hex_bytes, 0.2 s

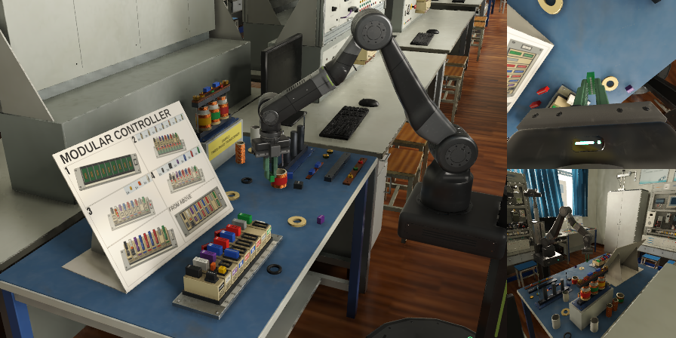R 48 739 1601, 0 100 0, 95 0 32, 13. Base. Camera 886, 0 41 91, 100 1 0

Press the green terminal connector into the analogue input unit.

5C46A88407F880553DFFF800800800
